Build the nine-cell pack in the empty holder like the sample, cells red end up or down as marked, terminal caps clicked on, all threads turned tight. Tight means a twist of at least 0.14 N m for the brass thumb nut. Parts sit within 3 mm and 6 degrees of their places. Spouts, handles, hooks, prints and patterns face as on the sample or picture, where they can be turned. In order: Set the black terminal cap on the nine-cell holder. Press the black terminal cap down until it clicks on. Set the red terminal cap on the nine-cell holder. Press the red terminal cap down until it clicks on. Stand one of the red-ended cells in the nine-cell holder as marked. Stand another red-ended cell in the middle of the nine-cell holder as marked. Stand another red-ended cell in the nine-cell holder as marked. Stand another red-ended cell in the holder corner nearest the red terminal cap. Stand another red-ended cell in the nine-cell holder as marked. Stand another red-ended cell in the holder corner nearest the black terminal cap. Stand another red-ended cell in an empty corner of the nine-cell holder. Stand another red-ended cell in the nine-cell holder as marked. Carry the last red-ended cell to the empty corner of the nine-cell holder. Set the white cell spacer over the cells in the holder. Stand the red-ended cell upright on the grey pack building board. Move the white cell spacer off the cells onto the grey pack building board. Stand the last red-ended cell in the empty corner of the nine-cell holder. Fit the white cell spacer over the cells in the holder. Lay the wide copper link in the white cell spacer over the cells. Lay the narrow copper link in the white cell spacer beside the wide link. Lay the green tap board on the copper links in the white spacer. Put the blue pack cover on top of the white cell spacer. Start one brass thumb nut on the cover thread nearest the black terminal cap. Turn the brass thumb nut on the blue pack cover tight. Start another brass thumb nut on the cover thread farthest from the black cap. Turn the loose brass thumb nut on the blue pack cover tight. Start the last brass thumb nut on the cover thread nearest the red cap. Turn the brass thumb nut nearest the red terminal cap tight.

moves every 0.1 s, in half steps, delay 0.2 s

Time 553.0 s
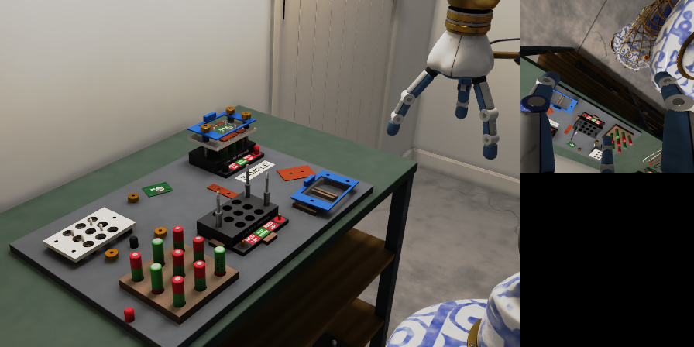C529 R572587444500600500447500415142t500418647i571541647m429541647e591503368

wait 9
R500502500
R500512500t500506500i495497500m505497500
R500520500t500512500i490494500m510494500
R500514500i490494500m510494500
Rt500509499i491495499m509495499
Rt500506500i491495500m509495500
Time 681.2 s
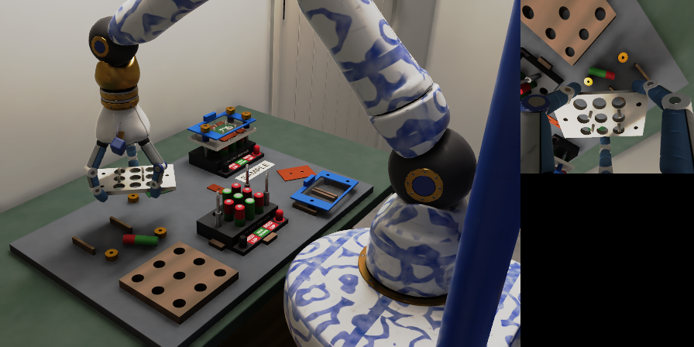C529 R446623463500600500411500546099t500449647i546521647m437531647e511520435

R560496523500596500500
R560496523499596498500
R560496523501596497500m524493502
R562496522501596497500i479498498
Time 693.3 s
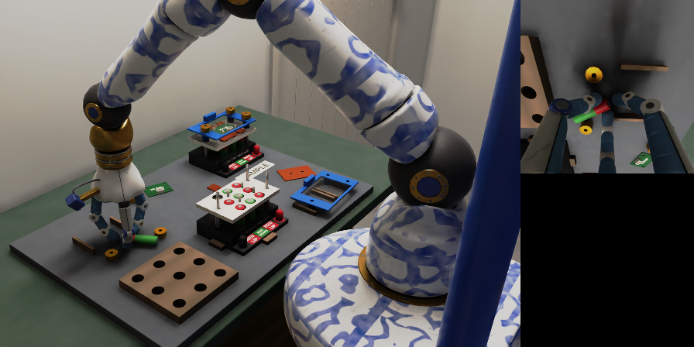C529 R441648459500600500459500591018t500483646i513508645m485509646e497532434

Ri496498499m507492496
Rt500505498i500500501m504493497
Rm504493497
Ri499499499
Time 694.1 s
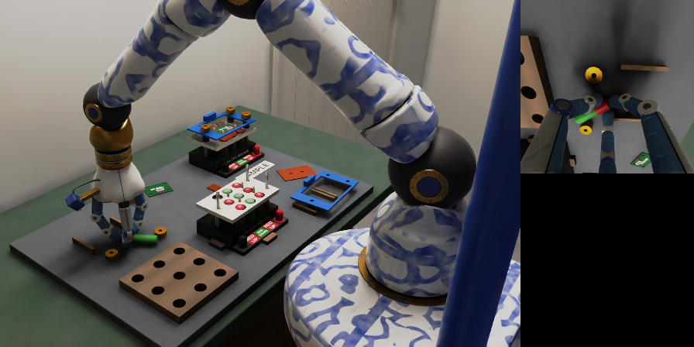C529 R441647459500600500459500591013t500484646i510505643m486509646e497532434

R502466499
R501474502
R501488502m503492497
hold
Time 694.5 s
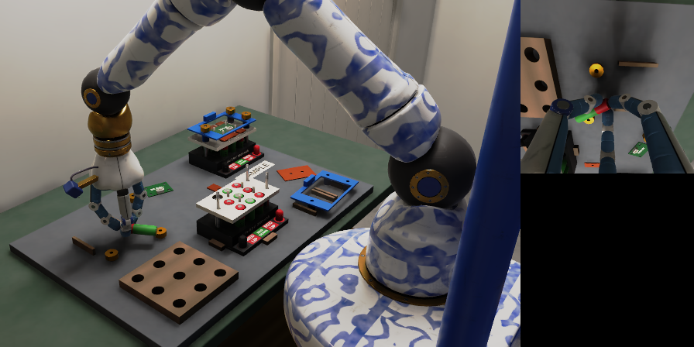C529 R441641459500600500459500591013t500483646i509505643m486509646e500529433

hold
R500484500
R500466500
R500450500m506493497
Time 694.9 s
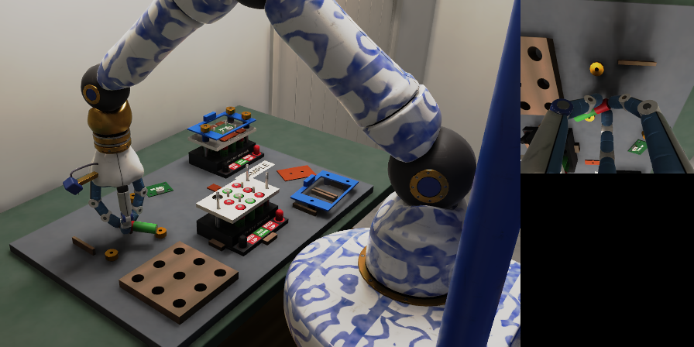C529 R441640459500600500459500591013t500483646i509505643m485508646e500529433

R500440500t500506497i499499499
R500432500i498499499m506492496
R500428500t500507497
R501430502502502499500m507491495
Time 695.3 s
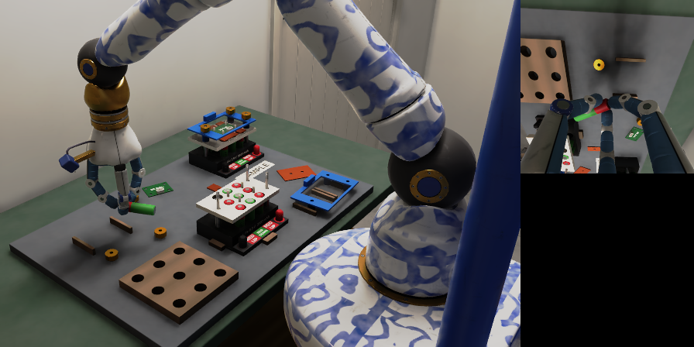C529 R441629459500600500459500591013t500483646i509505643m485508646e504525431

R502434503506506501500
R505452508519518504500t500508497i497498499
R512474514532530505500
R512492518539536508500
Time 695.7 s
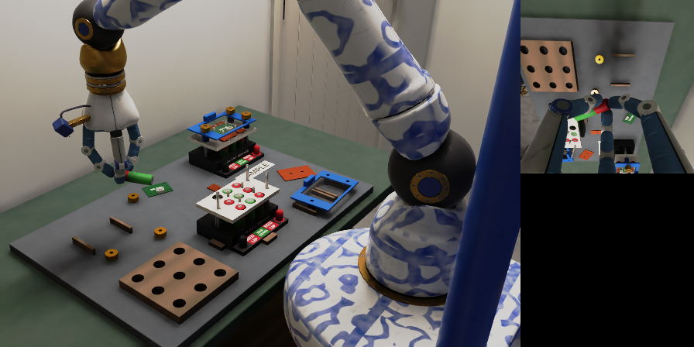C529 R441614460499600504462496593013t500483646i509505643m485508646e510520429

R513500520541536511500
R512500518540536514500
R512502518540534517500
R512504518539532520500
